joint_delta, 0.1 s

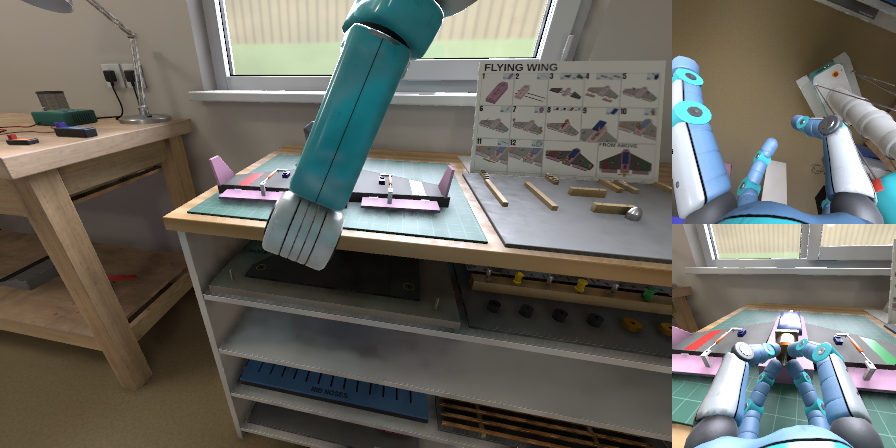R joints 92 28 -134 98 -150 105 112, 552 -312 75, 78 -63 -6, -48 -53 -70, 15, tips 0 -15 123, 14 0 123, 0 14 123, -13 0 123. L joints 116 72 -108 119 -69 70 -16, 397 253 196, 0 0 -100, 24 -97 0, 26, tips 0 20 123, 96 0 108, 0 -19 123, -93 0 111. Torso joints 412. Base. Head -36 28. Camera 151 -53 233, 72 -52 -46, -58 -81 0

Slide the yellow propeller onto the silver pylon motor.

R500500500500500500500505t500498500i503500500m500503500r497500500 L500500500500500500500499t500500500i500500500m500500500r497500497 B500500500 E501500
